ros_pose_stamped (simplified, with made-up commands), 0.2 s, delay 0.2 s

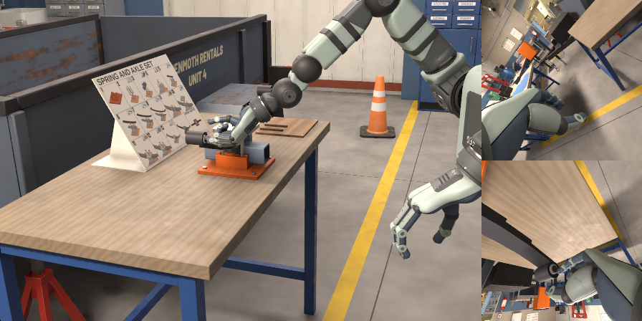R 660 -276 990, 89 -46 0, 26 51 -82, 16, tips 13 19 105, 12 59 105, 5 36 62, -8 34 55. L 433 380 998, 0 -1 -100, -97 25 0, 40, tips 37 -22 103, 17 -75 105, 6 -75 107, -11 -74 102. Base. Camera 794 1048 1388, -14 -93 -34, -99 16 -3
right_pose: {position: {x: 0.6604, y: -0.2755, z: 0.9897}, orientation: {x: -0.171, y: 0.687, z: -0.467, w: 0.531}}
right_gripper: {position: 0.0159}
right_thumb: {thumb_x: 0.0127, thumb_y: 0.0191, thumb_z: 0.1047}
right_index: {index_x: 0.0125, index_y: 0.0589, index_z: 0.1054}
right_middle: {middle_x: 0.0051, middle_y: 0.0362, middle_z: 0.0624}
right_ring: {ring_x: -0.0083, ring_y: 0.0337, ring_z: 0.0553}
left_pose: {position: {x: 0.4329, y: 0.3804, z: 0.9984}, orientation: {x: 0.612, y: -0.791, z: 0.002, w: 0.001}}
left_gripper: {position: 0.0401}
left_thumb: {thumb_x: 0.0366, thumb_y: -0.0220, thumb_z: 0.1030}
left_index: {index_x: 0.0166, index_y: -0.0748, index_z: 0.1052}
left_middle: {middle_x: 0.0057, middle_y: -0.0745, middle_z: 0.1068}
left_ring: {ring_x: -0.0113, ring_y: -0.0741, ring_z: 0.1025}
base: {forward: 0.0000, left: 0.0000, turn_left: 0.000}

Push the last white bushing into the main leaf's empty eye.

right_pose: {position: {x: 0.6626, y: -0.2769, z: 0.9898}, orientation: {x: -0.171, y: 0.687, z: -0.467, w: 0.531}}
right_thumb: {thumb_x: 0.0127, thumb_y: 0.0192, thumb_z: 0.1047}
right_index: {index_x: 0.0123, index_y: 0.0588, index_z: 0.1054}
right_middle: {middle_x: 0.0047, middle_y: 0.0365, middle_z: 0.0621}
right_ring: {ring_x: -0.0084, ring_y: 0.0337, ring_z: 0.0546}
left_pose: {position: {x: 0.4330, y: 0.3804, z: 0.9982}, orientation: {x: 0.612, y: -0.791, z: 0.002, w: 0.001}}
left_gripper: {position: 0.0399}
left_thumb: {thumb_x: 0.0367, thumb_y: -0.0219, thumb_z: 0.1029}
left_index: {index_x: 0.0162, index_y: -0.0740, index_z: 0.1051}
left_middle: {middle_x: 0.0060, middle_y: -0.0736, middle_z: 0.1066}
left_ring: {ring_x: -0.0112, ring_y: -0.0747, ring_z: 0.1025}
